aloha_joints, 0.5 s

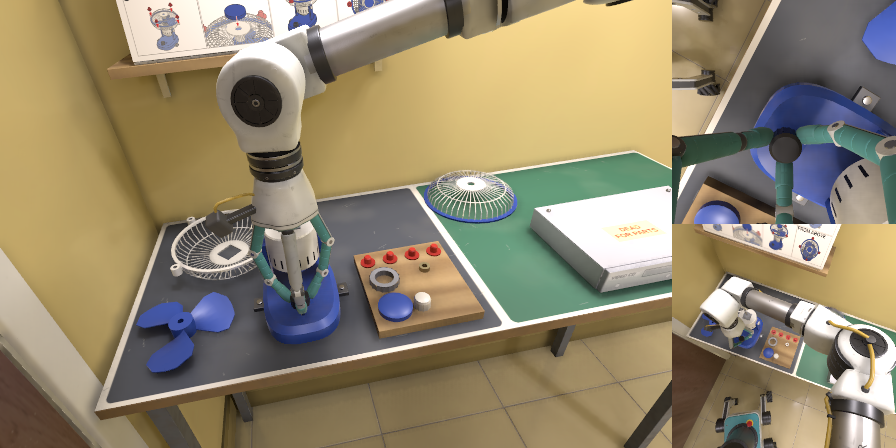R joints 76 33 -97 83 -101 74 -101, 539 -100 64, 1 0 -100, 89 -45 1, 21, tips 0 -16 199, 15 9 200, -14 9 199. Torso joints 420. Base. Camera 182 63 454, 69 -45 -57, -59 -80 -8
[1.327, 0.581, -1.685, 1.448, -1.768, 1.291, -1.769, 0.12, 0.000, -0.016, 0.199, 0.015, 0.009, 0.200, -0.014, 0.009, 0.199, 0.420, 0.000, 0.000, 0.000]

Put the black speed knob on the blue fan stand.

[1.294, 0.570, -1.696, 1.425, -1.797, 1.254, -1.768, 0.03, 0.000, -0.004, 0.195, -0.002, -0.001, 0.192, 0.004, 0.000, 0.193, 0.420, 0.000, 0.000, 0.000]
